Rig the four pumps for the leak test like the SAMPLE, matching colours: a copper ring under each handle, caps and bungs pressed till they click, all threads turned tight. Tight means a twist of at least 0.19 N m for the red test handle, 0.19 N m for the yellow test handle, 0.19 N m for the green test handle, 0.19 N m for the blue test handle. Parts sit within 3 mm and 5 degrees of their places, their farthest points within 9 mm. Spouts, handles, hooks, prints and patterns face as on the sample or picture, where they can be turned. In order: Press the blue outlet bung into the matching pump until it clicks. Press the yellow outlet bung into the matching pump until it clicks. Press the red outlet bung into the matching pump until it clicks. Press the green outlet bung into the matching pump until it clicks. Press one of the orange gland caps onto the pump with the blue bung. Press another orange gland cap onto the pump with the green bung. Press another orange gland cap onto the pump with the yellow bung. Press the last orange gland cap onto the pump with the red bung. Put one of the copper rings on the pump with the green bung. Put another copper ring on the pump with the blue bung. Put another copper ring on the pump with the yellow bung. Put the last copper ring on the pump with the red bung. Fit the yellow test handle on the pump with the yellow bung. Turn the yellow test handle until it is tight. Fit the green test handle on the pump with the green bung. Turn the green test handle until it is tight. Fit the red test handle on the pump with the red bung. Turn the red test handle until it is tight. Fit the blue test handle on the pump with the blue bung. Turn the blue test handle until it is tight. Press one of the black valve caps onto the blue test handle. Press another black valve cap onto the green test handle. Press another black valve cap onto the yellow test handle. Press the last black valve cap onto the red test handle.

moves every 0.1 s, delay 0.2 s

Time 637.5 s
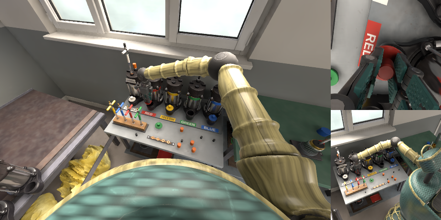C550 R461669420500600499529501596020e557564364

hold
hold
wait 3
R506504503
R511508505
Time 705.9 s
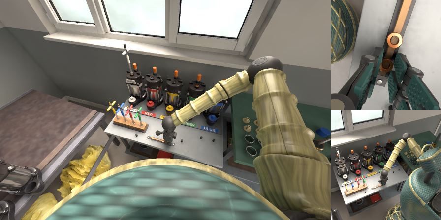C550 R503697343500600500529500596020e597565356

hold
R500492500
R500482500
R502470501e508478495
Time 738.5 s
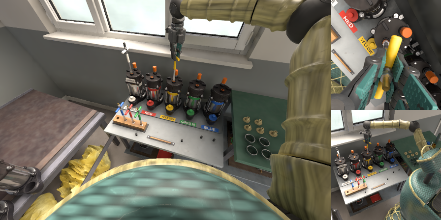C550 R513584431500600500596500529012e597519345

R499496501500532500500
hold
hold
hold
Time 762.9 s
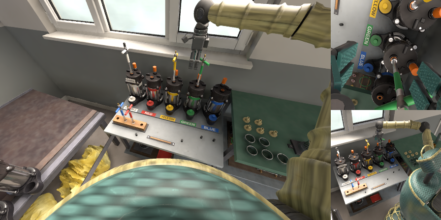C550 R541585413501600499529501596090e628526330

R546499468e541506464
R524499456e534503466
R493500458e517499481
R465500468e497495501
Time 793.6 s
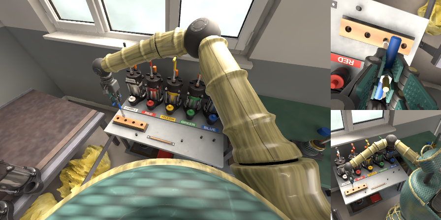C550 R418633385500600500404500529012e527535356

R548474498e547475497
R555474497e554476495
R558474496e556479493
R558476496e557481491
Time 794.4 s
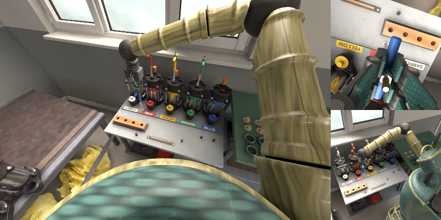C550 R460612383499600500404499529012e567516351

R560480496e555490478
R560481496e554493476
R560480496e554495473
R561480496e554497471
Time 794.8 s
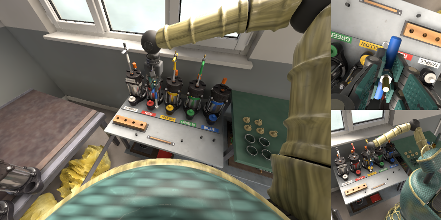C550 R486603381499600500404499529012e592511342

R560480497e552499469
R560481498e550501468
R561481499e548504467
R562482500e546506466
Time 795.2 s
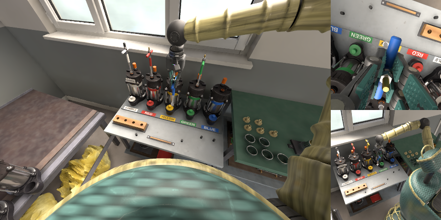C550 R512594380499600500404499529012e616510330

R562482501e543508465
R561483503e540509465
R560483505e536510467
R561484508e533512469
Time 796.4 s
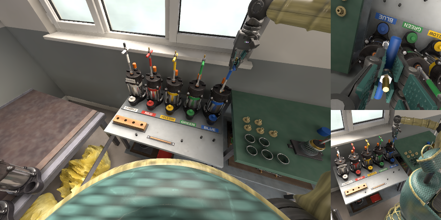C550 R588577395499600499404499529012e656523295

R509502520
R503501510
R500500504
hold
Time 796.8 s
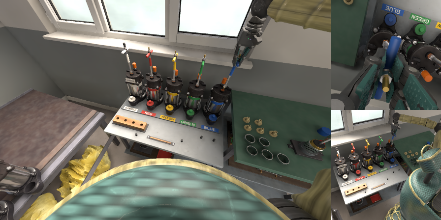C550 R595578404500600499404500529012e654523299

hold
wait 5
R498503499
R497508498
R498509499
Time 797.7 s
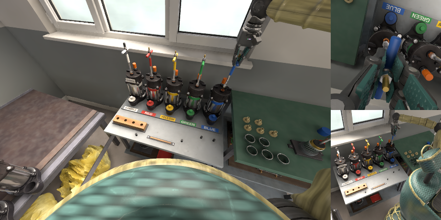C550 R595579406500600500404500529012e654523300

R499507500
R499507500
R499508499
R499505499
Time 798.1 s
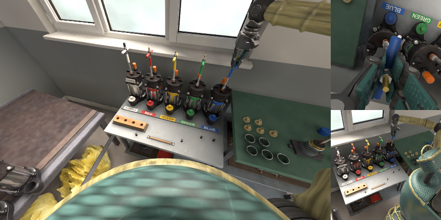C550 R595582405500600500404500529012e654524300

hold
hold
R499501500500521500500e500500500
R499501500500543500500
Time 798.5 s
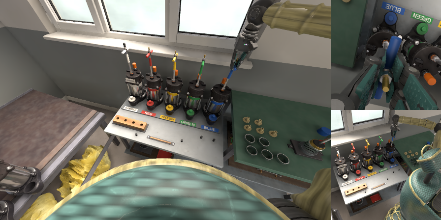C550 R595584405500600500404500529012e654525301

R499501500500551500500e497493499
R498501500500552500500
R498501500500552500500e496491499
R498501500500553500500
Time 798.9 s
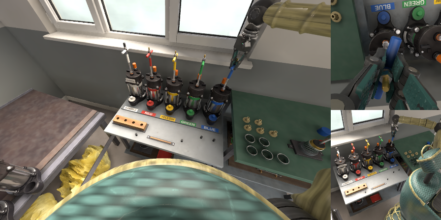C550 R595584405500600500430500572012e654523300

R498501500500552500500e496490499
R498501500499552500500
R498501500499552500500e494489500
R498501500499552500500
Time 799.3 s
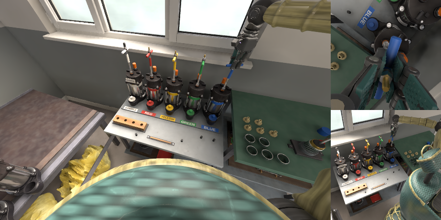C550 R595584405500600500492500600012e652518299

R498501500499552500500e493489500
R498501500499552500500
R498501500499553500500e492487500
R498500500499554500500
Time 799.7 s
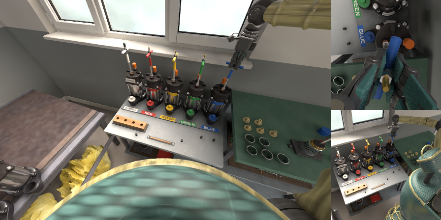C550 R595584406500600501571500570012e649513299

R498498501499554500500e490484500
R498496500499549500500
R498496500499530500500
hold
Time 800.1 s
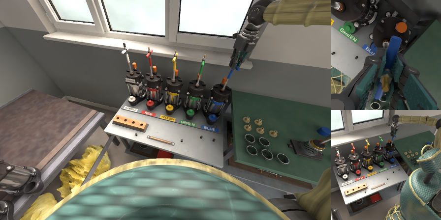C550 R595584406500600501600500498012e646507298

hold
hold
R498497500
R499499499499500500540
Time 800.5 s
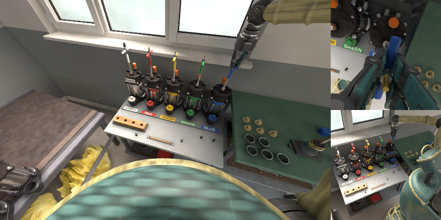C550 R595584405500600501596500471012e644504297

R499499499499500500540
R499500499499499500540
R499500500499499500540
R499500500499500500540
R499500499499500500540
R499499499499500500540
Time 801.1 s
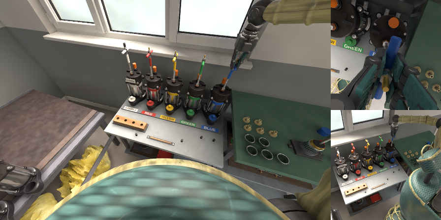C550 R595585406500600501596500472017e644504297

R499499500499500500539
hold
hold
hold
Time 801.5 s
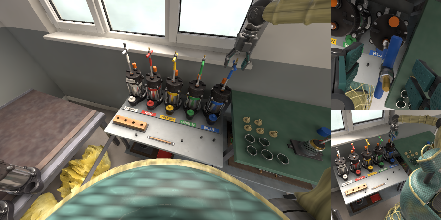C550 R595584405500600500596500471088e644504298

hold
R494499484501478500500e512508490
R488499468501456500500e522515481
R489499456500449501500e527517475
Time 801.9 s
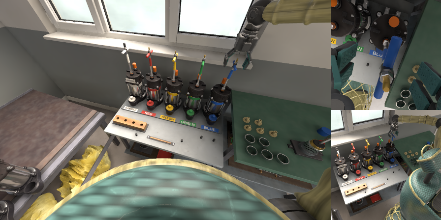C550 R595584405500600499596500471090e644504298

R491499453500448501500e527517473
R488500466500448500500e519515482
R483500481499447500500e508512497
R479500498499448500500e498507511
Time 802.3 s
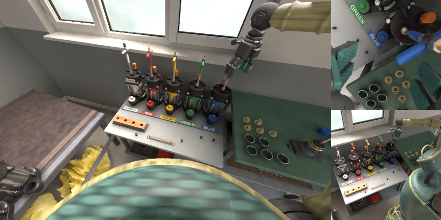C550 R590584387500600501587500549090e654511288

R476501510499452500500e491503520
R477500527500470500500e480497531
R483500541500489500500e475494535
R506500542e484500525
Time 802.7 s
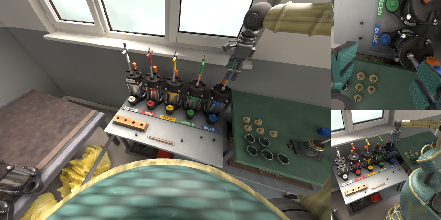C550 R583584386500600500538500593090e655514291

R532501531e500508507
R553500509e517513485
R560500488e529516468
R545500468e533516458
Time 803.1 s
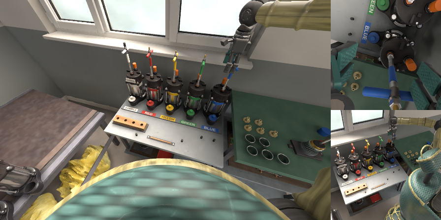C550 R585584402500600499528501596090e649514300

R524499456e530515458
R492499457
R465499468
R446499490
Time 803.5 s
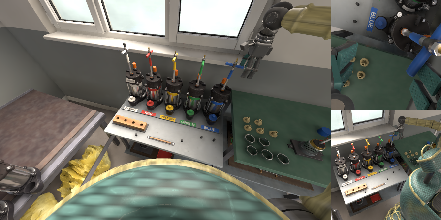C550 R603585389500600501529500596090e661521285

R439499512e471478535
R451500532e467484543
R473501543e470491540
R507500541e484499524
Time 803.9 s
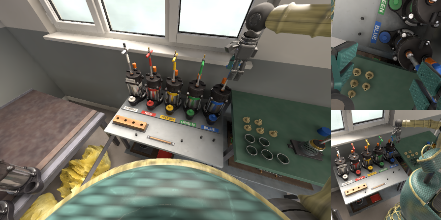C550 R585585386500600500529499596090e656515289

R535501531e500508507
R554500510e518514486
R558500488e530517468
R545499468e533516459
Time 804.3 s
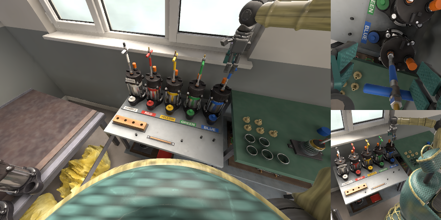C550 R585585402500600499529501596090e649514300

R525500456e529515458
R493500458e517507472
R465499469e502496491
R444498490e484482516
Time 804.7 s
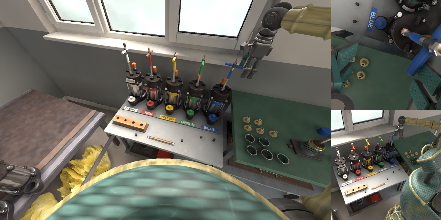C550 R603585389500600501529500596090e661521285

R439499510e472478534
R453500523e472483536
R473498528e478491529
R492489521
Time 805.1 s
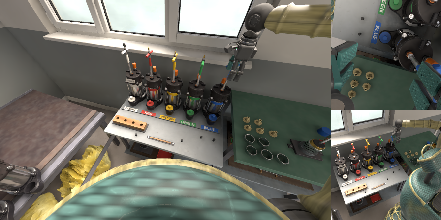C550 R582585387501600500529500596090e656516290

R502481514
R508481520
R514487528
R526495526e499506506
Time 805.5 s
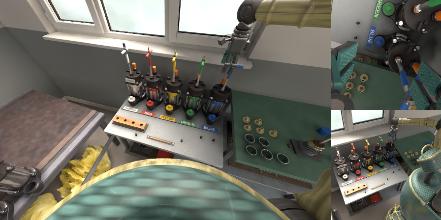C550 R579580396500600500529500596090e648512298

R535499517500500500460e507510498
R533500507501500500460
R521499501501500500460
R508499499500500499460
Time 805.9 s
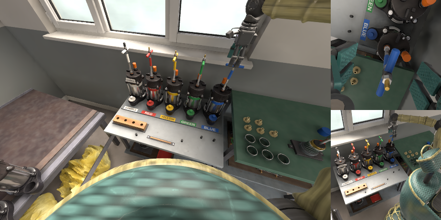C550 R591578405500600499529501596087e648513300

R500499500500500499481
hold
hold
hold
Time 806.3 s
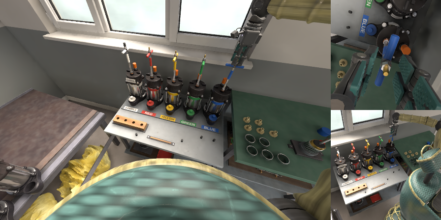C550 R595577405500600500529500596036e650514298

hold
hold
R499510500500502500500
R500519500500503500500
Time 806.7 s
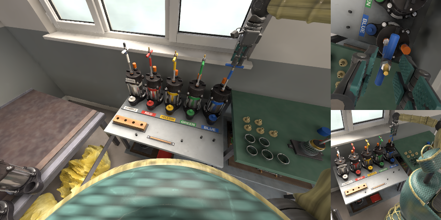C550 R595577405500600500529500596036e650514298

R500520500500502500500
R499513500500501500471
R499506499
hold
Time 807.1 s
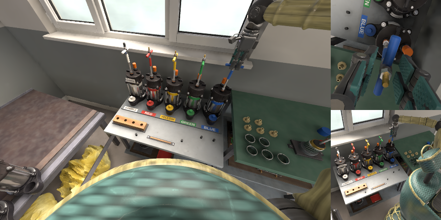C550 R595584405500600500531500595036e650515299

hold
hold
hold
R499499500500504500500
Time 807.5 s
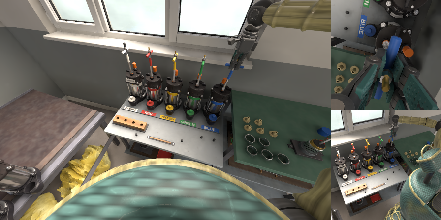C550 R595585405500600500532500595012e651516299

R499499500500522500500e499498500
R499499500500541500500
R499499500500550500500e495489498
R499499500500552500500
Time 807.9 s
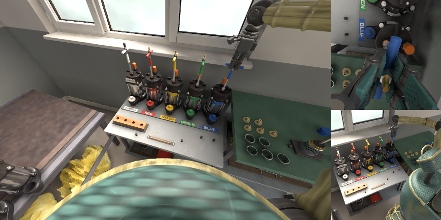C550 R595585405500600500544500590012e650515299

R499499500500552500500e493487498
R499499499500552500500
R499499499499548500500e492487499
R499499500499539500500
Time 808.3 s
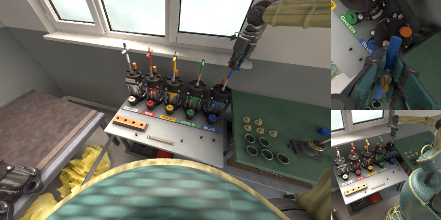C550 R595585405500600500597500524012e648510298

R499499500499527500500
R499499499499516500500
R499499499499509500500
hold
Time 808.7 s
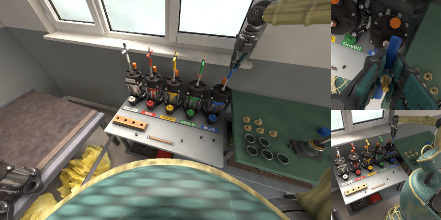C550 R595585405500600501597500474012e644505298

hold
R499499500499501500516
hold
hold
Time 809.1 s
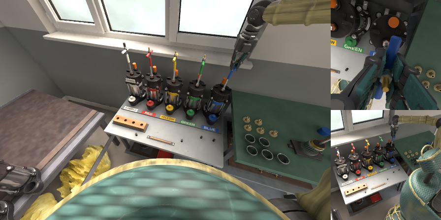C550 R595585405500600500596500470012e644504297

R499500499500501500500
hold
hold
hold
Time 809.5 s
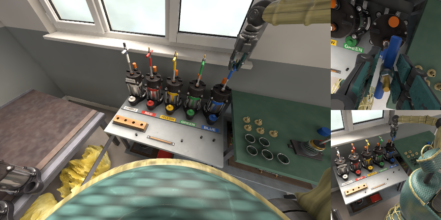C550 R595585405500600500595500469028e644504298

R499491500e500500499
R499481499500500500504e500497496
R497473491e501492490
R494472480500499500500e504490483
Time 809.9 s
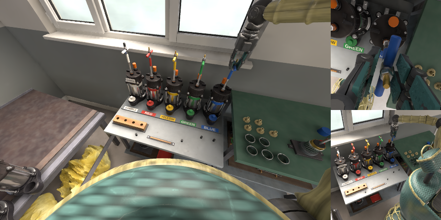C550 R595583405500600500595500469028e644504297

R491481468e510493477
R490496459500499500500e515499473
R492517455499498500500e519507474
R493534454499497500500e522514476
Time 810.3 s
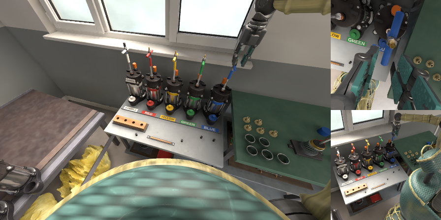C550 R592574395500600501595500470032e646501290

R494544457499496500500e522518480
R495549459499496500500e521521484
R495553462499496500500e519523489
R496555465500495500500e517523491
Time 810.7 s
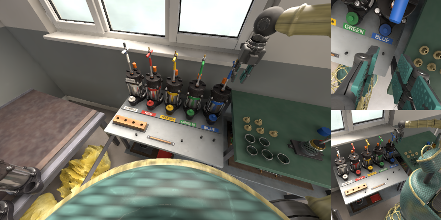C550 R589589376500600500597500475032e655505279

R497557469500495500500e515523495
R497558471500495501500e512523499
R497558474499494501500e509522503
R498559477500494500500e506522508
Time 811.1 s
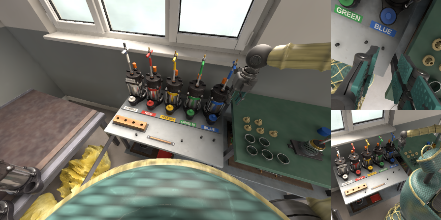C550 R588610363501600500598500481032e662515276

R498560481500495500500e504521512
R498560483500496500500e502519516
R498561486500496500500e499520521
R499562489500496500500e497521525
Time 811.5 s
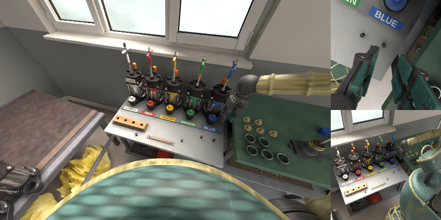C550 R587639352500600500599500490032e665524279

R499562491500497500500e495523528
R499560493501498500500e493524529
R500555495501498500500e492524528
R501547498e493522524
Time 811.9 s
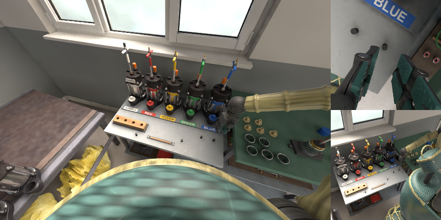C550 R587667348500600499600500495032e664534290

R500533499e493518518
R500522499
R499509500
R500502500
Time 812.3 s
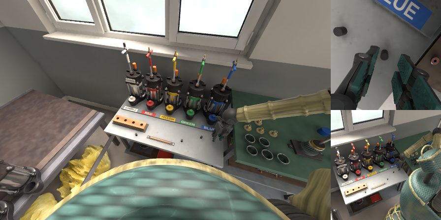C550 R587685346500600500600500496032e660543301

hold
hold
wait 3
R500500501
hold
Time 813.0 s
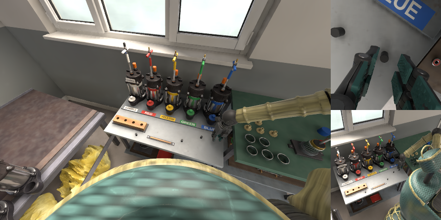C550 R587687347500600500600500496032e660544302

hold
hold
R498508499
R497517500
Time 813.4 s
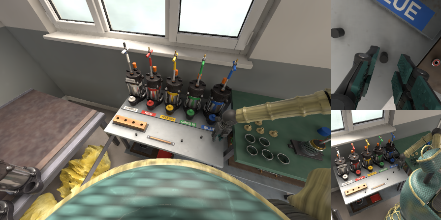C550 R587687347500600500600500496032e660544302

R498520500
R499518500
R499510500
hold
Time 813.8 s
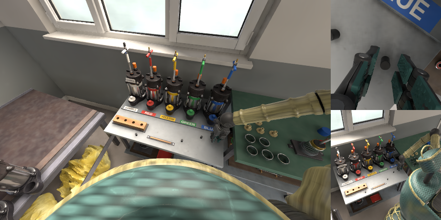C550 R586694347500600500600500496032e658547306

hold
R500499499500500500475
hold
hold
hold
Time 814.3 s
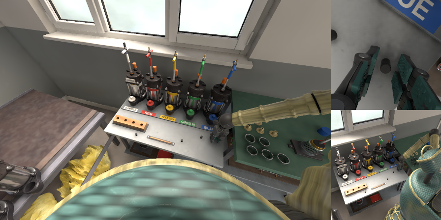C550 R586695347500600500600500496032e657548308

hold
hold
hold
R499500500
